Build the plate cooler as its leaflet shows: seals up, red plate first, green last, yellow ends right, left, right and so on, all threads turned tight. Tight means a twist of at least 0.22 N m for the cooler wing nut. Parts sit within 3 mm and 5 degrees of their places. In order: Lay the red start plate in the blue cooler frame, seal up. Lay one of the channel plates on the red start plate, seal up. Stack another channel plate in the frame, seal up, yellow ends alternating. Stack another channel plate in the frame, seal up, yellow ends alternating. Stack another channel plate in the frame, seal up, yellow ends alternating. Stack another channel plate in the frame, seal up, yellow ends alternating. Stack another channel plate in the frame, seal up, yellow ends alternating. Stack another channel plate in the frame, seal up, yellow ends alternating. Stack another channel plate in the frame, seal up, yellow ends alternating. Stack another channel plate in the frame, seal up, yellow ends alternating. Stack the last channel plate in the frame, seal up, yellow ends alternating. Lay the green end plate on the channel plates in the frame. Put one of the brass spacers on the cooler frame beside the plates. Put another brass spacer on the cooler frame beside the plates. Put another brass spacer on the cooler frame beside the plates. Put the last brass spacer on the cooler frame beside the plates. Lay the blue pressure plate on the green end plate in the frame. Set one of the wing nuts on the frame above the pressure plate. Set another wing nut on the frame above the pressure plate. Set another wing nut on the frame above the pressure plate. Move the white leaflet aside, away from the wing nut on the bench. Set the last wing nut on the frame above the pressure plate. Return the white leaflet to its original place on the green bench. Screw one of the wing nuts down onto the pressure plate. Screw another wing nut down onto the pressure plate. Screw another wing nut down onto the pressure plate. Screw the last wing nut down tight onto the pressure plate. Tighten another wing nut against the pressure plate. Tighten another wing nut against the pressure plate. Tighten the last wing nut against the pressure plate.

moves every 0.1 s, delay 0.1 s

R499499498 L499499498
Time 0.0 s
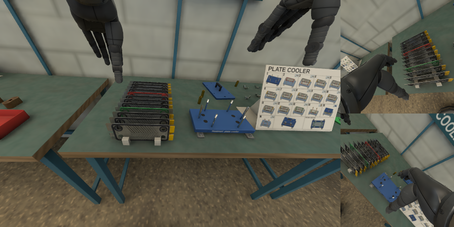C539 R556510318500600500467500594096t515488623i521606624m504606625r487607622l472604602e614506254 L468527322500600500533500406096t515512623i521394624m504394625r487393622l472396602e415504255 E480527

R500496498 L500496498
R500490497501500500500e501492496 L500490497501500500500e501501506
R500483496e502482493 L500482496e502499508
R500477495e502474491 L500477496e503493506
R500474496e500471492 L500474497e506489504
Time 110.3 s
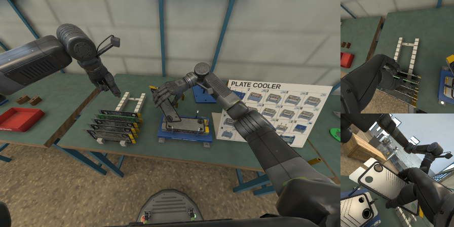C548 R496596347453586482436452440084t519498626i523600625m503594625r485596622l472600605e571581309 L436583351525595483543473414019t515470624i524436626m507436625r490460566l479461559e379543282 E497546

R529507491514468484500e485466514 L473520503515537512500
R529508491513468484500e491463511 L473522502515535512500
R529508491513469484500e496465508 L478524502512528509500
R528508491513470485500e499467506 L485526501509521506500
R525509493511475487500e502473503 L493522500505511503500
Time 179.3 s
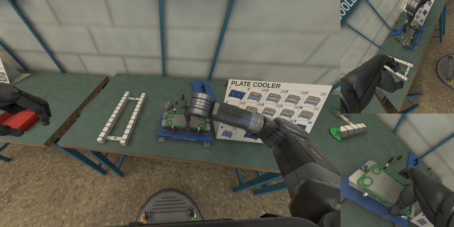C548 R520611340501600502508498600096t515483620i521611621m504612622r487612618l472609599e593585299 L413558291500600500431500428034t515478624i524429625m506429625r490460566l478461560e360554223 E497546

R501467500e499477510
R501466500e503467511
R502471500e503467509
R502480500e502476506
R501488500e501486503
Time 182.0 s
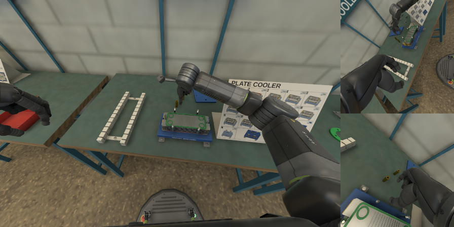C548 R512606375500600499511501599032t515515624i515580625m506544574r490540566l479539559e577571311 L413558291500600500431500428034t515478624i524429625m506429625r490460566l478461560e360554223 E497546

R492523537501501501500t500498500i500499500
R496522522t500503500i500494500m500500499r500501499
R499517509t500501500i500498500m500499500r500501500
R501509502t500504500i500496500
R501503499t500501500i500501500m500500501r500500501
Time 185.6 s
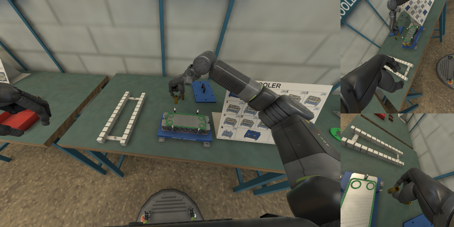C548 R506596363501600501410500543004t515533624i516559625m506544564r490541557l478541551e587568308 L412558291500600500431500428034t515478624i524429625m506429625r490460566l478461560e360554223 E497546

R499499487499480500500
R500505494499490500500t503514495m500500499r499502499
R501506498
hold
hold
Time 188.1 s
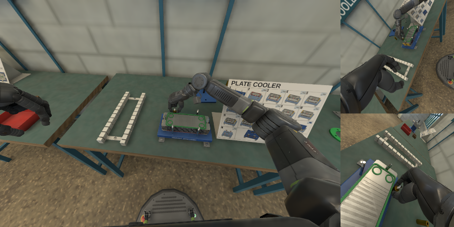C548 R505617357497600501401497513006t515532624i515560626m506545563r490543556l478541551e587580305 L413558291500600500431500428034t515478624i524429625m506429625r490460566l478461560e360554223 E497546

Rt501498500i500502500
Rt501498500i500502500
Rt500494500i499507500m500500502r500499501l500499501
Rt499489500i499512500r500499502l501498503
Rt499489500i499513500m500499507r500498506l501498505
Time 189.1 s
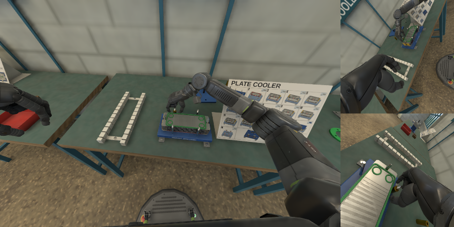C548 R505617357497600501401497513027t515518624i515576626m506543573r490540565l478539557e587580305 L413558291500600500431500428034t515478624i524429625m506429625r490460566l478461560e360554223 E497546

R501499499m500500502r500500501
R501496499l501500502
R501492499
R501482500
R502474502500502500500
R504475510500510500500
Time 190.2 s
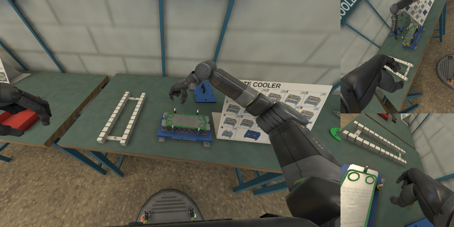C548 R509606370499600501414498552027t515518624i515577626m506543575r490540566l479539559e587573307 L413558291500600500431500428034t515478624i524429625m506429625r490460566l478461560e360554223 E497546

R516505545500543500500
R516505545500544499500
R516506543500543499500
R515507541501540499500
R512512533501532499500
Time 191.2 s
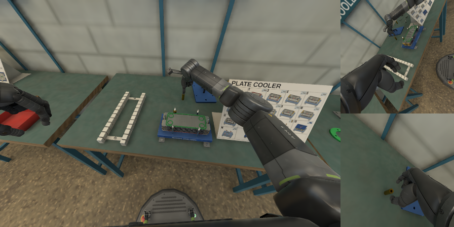C548 R522616404500600500512500599027t515518624i515577626m506543575r490540566l479539559e564570314 L413558291500600500431500428034t515478624i524429625m506429625r490460566l478461560e360554223 E497546

hold
hold
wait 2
R500499498
hold
hold
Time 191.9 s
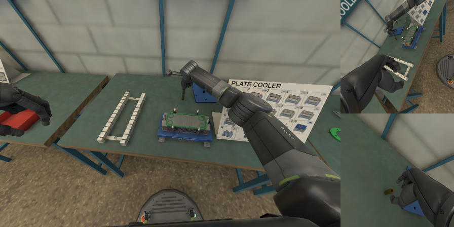C548 R522617404501600500512500599027t515518624i515577626m506543575r490540566l479539559e564571314 L413558291500600500431500428034t515478624i524429625m506429625r490460566l478461560e360554223 E497546

hold
R501502499t500505500i500494500
R502507499
R502513499i500494500
R501516499t500504500i500494500
R501514499i500494500
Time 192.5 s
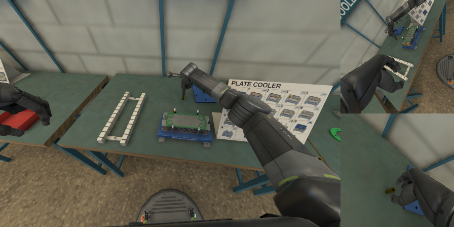C548 R522620404501600500512500599020t515522624i515571626m506543575r490540566l479539559e564572314 L413558291500600500431500428034t515478624i524429625m506429625r490460566l478461560e360554223 E497546

R501509499t500504500i500494500
Rt500504500i500493500
Rt500504500i500494500
R501499499t500504500i501493500
Rt500504500i501493500
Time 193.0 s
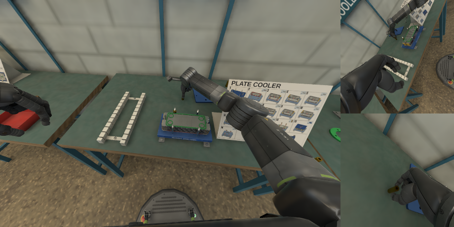C548 R522624404501600500512500599011t515527624i515562626m506543575r490540566l479539559e563574313 L413558291500600500431500428034t515478624i524429625m506429625r490460566l478461560e360554223 E497546

Rt500504500i501493500
Rt500501500i500496499m500500499
R501498499t500506498i501492496m500500498r500500499
R501495499t501512496i502487494m500500497r500500497l500500498
R501486499t501516495i502486494m500500497l501500497
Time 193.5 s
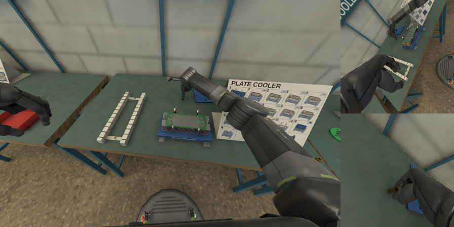C548 R522624404501600500512500599007t515528625i516557626m506544574r490540566l479539559e564574313 L413558291500600500431500428034t515478624i524429625m506429625r490460566l478461560e360554223 E497546

R500476496500498501500m500500497r500500497e507488503
R498465489500494501500t502515496m500500497r500500497l501501497e516485501
R497459481500489500500m500500497r500500497e523485499
R494454473500484500500m500500497r500500497l500500498e527486497
R493454466500481500500m500500497r500500497l500500498e528486496
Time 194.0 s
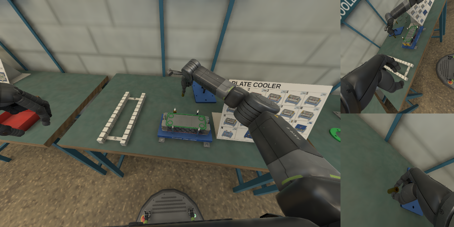C548 R520609398500600501501499600005t515530624i516556625m506544569r490540561l479540555e573568313 L413558291500600500431500428034t515478624i524429625m506429625r490460566l478461560e360554222 E497546

R492454463500478500500e527486495
R491459460499476500500m500500497r500501497l500501498e524487494
R489469455499473500500
R488481449499470500500
R487492445499467500500m500501498r500501499l500501499
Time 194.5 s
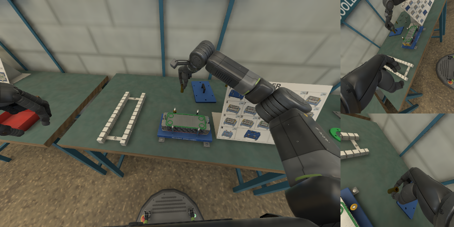C548 R515590380501600501463499593005t515530624i516556625m507544565r490541558l479541552e584563310 L413558291500600500431500428034t515478624i524429625m506429625r490460566l478461560e360554223 E497546

R486497442499465501500
R485500442499465501500
R486501442499465500500t503515496m500500499r499501499
R486503443499466500500e508506495
R487505446499467501500e505506496
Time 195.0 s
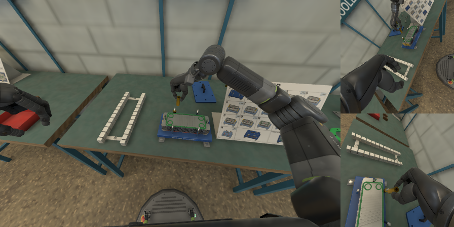C548 R507588350501600501416500554006t515530624i516556625m507545563r490542557l478542551e593567305 L412558291500600500431500428034t515478624i524429625m506429625r490460566l478461560e360554223 E497546

R489510455499472501500
R492513467499480500500
R495514480499488500500
R499510492
R501505498
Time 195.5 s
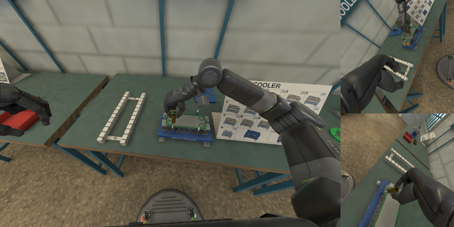C548 R501594329500600501401500514006t516530624i516556625m507545563r490542556l478542551e594571304 L413558291500600500431500428034t515478624i524429625m506429625r490460566l478461560e360554223 E497546

R501501500499500500500
hold
hold
hold
hold
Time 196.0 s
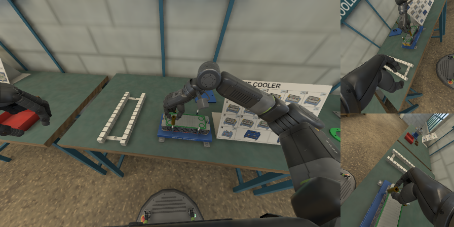C548 R501595328500600500401500513006t516530624i516556625m507545563r490542556l478542551e594572303 L413558291500600500431500428034t515478624i524429625m506429625r490460566l478461560e360554223 E497546

hold
R502500501
hold
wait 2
R499500500500500499500i502488496r500501499
R498502500500500497500
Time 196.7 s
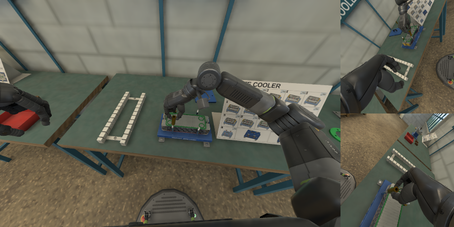C548 R502596329500600500401500513006t516530624i516556625m507545563r490542556l478542551e595572303 L413558291500600500431500428034t515478624i524429625m506429625r490460566l478461560e360554223 E497546

R498506501499500497500
R499509501499500498500i502486495
R500512500
R501515500
R501522500
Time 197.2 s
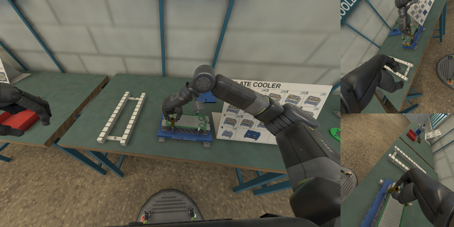C548 R501600329504600499401504513005t516531624i516557626m507545563r490543556l478542551e593573304 L413558291500600500431500428034t515478624i524429625m506429625r490460566l478461560e360554223 E497546

R501528500
R501529500
R501527500
R501520499
R501511500
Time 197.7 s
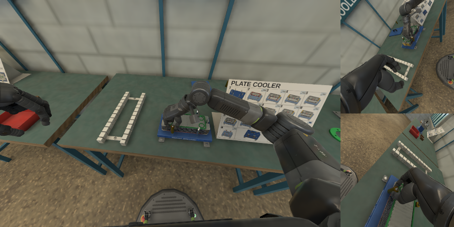C548 R500615329504600499401504513005t516531624i516557626m507545563r490543556l478542551e593580301 L413558291500600500431500428034t515478624i524429625m506429625r490460566l478461560e360554223 E497546

R501504500
Rt501513496
hold
hold
Rt500507498i501493498
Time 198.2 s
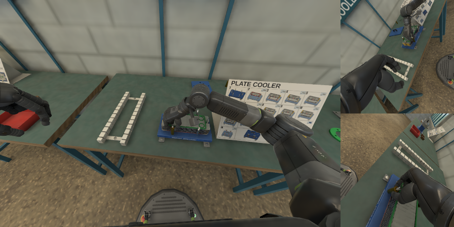C548 R501617329504600499401504513005t516531624i516557626m507545563r490543556l478542551e593582300 L412558291500600500431500428034t515478624i524429625m506429625r490460566l478461560e360554223 E497546

Rt501500500i500501500
Rt500499500
Rt501499500i500502500
Rt500498500i500502500
Rt500498500i499503500
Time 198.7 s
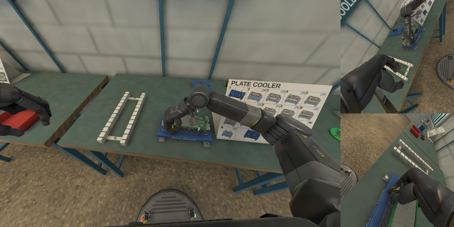C548 R501617329504600499401504513008t516529624i516559626m507545563r490543556l478542551e594582300 L413558291500600500431500428034t515478624i524429625m506429625r490460566l478461560e360554223 E497546

Rt500492500i499511500m500498503r500499504l501498502
Rt499487500i499515499m500498505l501497503
Ri500514499m500499507r500498507l500498505
Rt499494500
Rt499500500i500503500m500501506r500500504l500500502
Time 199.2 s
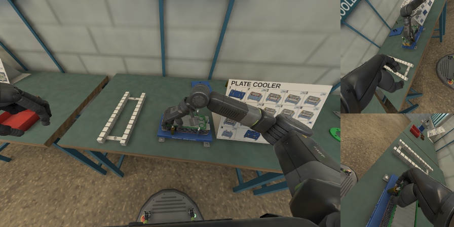C548 R501617329504600499401504513028t515516624i515575625m507543569r490541561l478539555e594582300 L413558291500600500431500428034t515478624i524429625m506429625r490460566l478461560e360554223 E497546

Rt500502500r500500502l501500502
R501498500r500500502
R501494500r500500502l501500502
R501486500r500500502l500500502
R501476500
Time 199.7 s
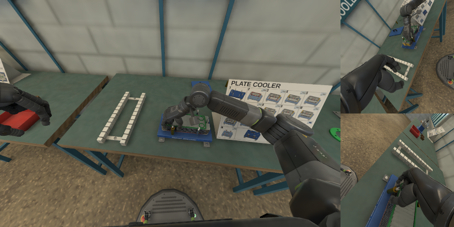C548 R501615329504600499401504513028t515518624i515576625m507544574r490541565l479539558e594581301 L413558291500600500431500428034t515478624i524429625m506429625r490460566l478461560e360554223 E497546

R506468499r500499501
R514462497500501500500m500500501
R525459494500502500500e518476496
R535458492500503500500
R542461491500504500500
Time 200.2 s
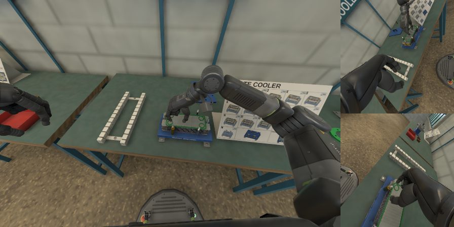C548 R508596327504600499401504515027t515518624i515576625m507544574r490540566l478539559e598573301 L413558291500600500431500428034t515478624i524429625m506429625r490460566l478461560e360554223 E497546

R547468490500504500500
R551478489499505500500
R556489488499505500500
R560497487500505500500
R561500487500505500500
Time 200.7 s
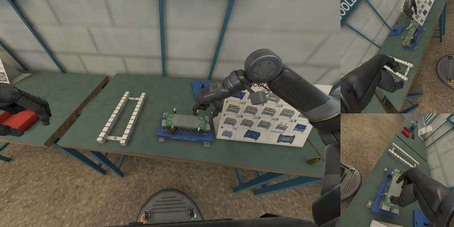C548 R534584321503600499403503524027t515518624i515576625m507544575r490540566l478539559e617565286 L412558291500600500431500428034t515478624i524429625m506429625r490460566l478461560e360554223 E497546

R561500487499506500500
R561500487499506501500
R560500488500506501500
R560500488500506500500
R560499488500505499500
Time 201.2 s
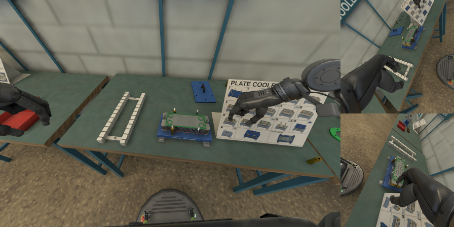C548 R566584314502600500406502534027t515518624i515576625m507544575r490540566l478539559e633557253 L412558291500600500431500428034t515478624i524429625m506429625r490460566l478461560e360554223 E497546

R560499488500505500500e503475449
R559500488499506500500e499479455
R560500488500506500500e496482462
R559501488500505500500
R560500489500505500500
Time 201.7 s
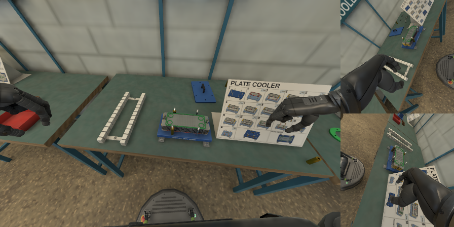C548 R599584307501600500410501544027t515518624i515576625m507544575r490540566l478539559e634544226 L412558291500600500431500428034t515478624i524429625m506429625r490460566l478461560e360554223 E497546

R560499489499506500500
R559500488499506500500
R557503488500505500500
R556507489500505500500
R551516490500505499500
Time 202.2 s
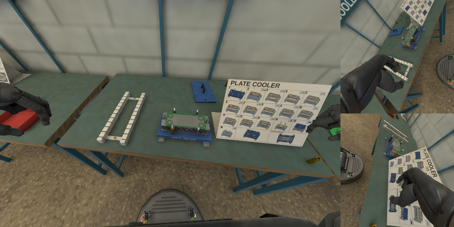C548 R633586299499600500415499553027t515518624i515576625m507544575r490540566l478539559e632541217 L412558291500600500431500428034t515478624i524429625m506429625r490460566l478461560e360554223 E497546

R544529492499504499500
R538540493499504500500
R535546494500504500500
R528544495
R521540496500502499500
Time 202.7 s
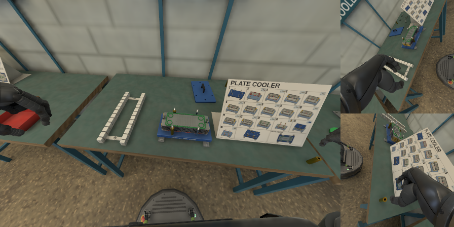C548 R653604295499600500419499559027t515518624i515576625m507544575r490540566l478539559e633543220 L412558291500600500431500428034t515478624i524429625m506429625r490460566l478461560e359554223 E497546

R512530498
R504519499
R500509500
R499503501
hold
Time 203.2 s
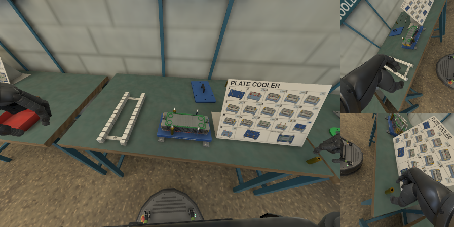C548 R657616293499600501420499560027t515518624i515576625m507544575r490540566l478539559e634546225 L412558291500600500431500428034t515478624i524429625m506429625r490460566l478461560e359554223 E497546

hold
hold
R499499501
R498499501
R497499502
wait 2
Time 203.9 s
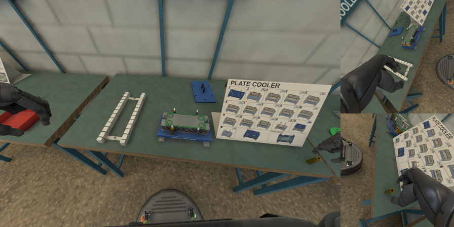C548 R657616294500600501420499560027t515518624i515576625m507544575r490540566l478539559e634546225 L412558291500600500431500428034t515478624i524429625m506429625r490460566l478461560e359554223 E497546

hold
R499503501t500504500i500496500
R500507501t500505500i500495500
R500513501
R500516501t500504500i500496500
R500514501t500504500i500496500
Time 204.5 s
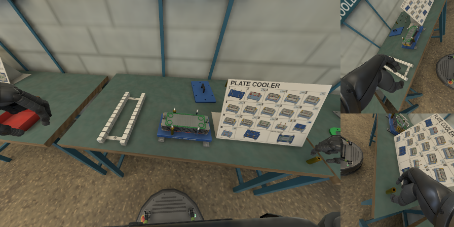C548 R657621294499600500420499560021t515522624i515572625m507544575r490540566l478539559e634547226 L412558291500600500431500428034t515478624i524429625m506429625r490460566l478461560e360554223 E497546

R499510501t500504500i500496500
R499505501t500504500i500495500
Rt500504500i500495500
Rt500504500i500495500
Rt500504500i500495500
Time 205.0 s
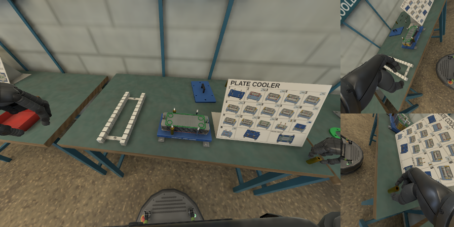C548 R657625294499600500420499560012t515528624i515565625m507544575r490540566l478539559e634548228 L412558291500600500431500428034t515478624i524429625m506429625r490460566l478461560e359554223 E497546

Rt500504500i500495500
Rt500504500i501495500
R499498501t500505500i501495500
R499495501t500502499i500497499
R498487501t500507497i501492497m500500498r500500498l501500499
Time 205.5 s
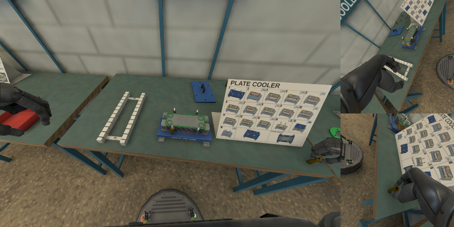C548 R657624294500600500420499560005t515532625i516561626m507544575r490540566l478539559e634548228 L412558291500600500431500428034t515478624i524429625m506429625r490460566l478461560e359554223 E497546

R495480502t501512496i502487495m500500497r500500497l501500497
R483477505500498500500t501515495i502487495
R470477508499496500500m500500497r500500497
R456481511499495500500m500500497r500500497l501501497
R446485514500494500500m500500497
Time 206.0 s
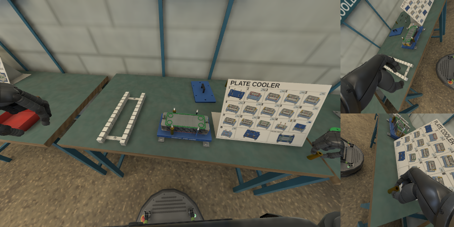C548 R648614296500600500418500557004t515533624i516559625m507544571r490540563l479539556e633545223 L412558291500600500431500428034t515478624i524429625m506429625r490460566l478461560e359554223 E497546

R442487515500493500500m500500497r500500497
R442487515500493500500m500500497r500500497l500500498
R442488515500493501500
R441488515500493501500m500500497r500501497l500501498
R443488515500493501500
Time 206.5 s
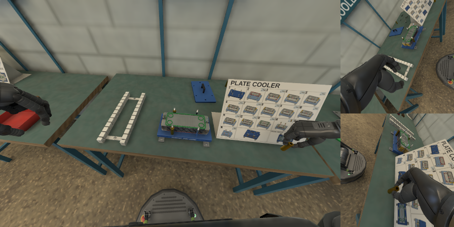C548 R618608304500600500411500546004t515533624i516559625m507544567r490540559l479540553e633543221 L412558291500600500431500428034t515478624i524429625m506429625r490460566l478461560e360554223 E497546

R443487515500493500500
R442488515500493500500m500501497r500501499l500501499
R442488514500493501500
R443488514500494501500
R443488515500494501500t502513496r499501499
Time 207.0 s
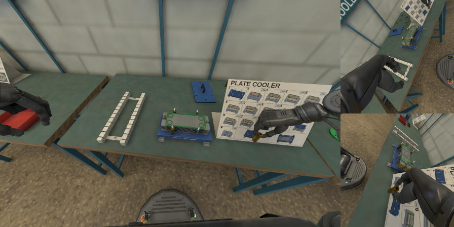C548 R584601312500600500406500533004t515533624i516559625m507545563r490541557l478542551e635550236 L412558291500600500431500428034t515478624i524429625m506429625r490460566l478461560e360554223 E497546

R442488515501493500500
R443488515501493500500
R443488515500493501500e487518554
R443488515500493501500
R443487515500493500500
